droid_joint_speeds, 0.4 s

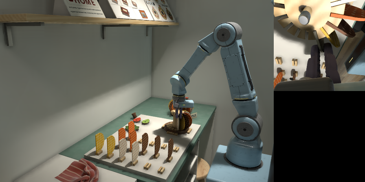R joints 5 12 -7 132 -8 42 41, 399 -69 124, 1 0 -100, -92 -39 -1, 8. Torso joints 453. Base. Camera 47 1084 581, 45 -86 -26, -89 -46 0

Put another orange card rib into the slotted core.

[0.07, -0.07, 0.09, -0.05, -0.08, 0.14, -0.58, 0.88, 0.000, 0.000, 0.000, 0.000]
